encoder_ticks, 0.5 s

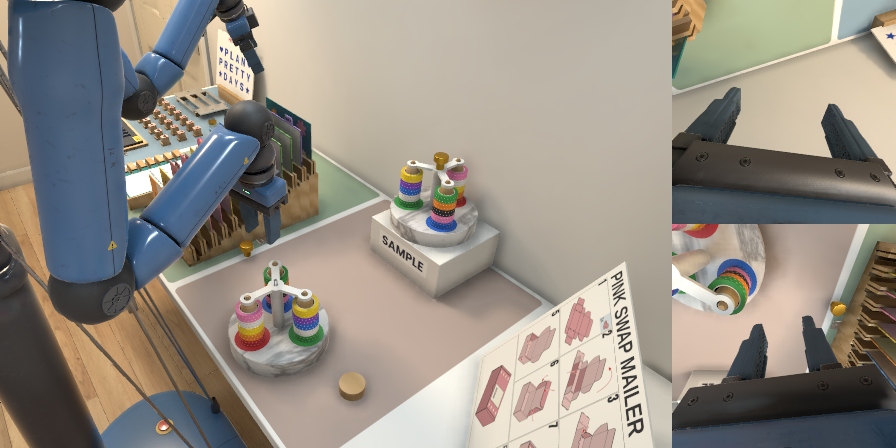R joints -19 -19 134 4 -108 4, 306 -120 1018, 8 10 -99, -30 95 8, 42. L joints 15 20 115 0 -108 -40, 574 349 1166, 44 11 -89, 36 89 29, 94. Torso joints 832. Base. Camera -50 -795 1573, 50 64 -58, 79 -61 1
1830,1828,3571,2097,819,2089,42,2222,2277,3352,2052,821,1592,94,832,0,0,2048

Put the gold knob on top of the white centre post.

1767,1862,3528,2119,841,1915,45,2222,2277,3352,2052,821,1592,94,832,0,0,2048
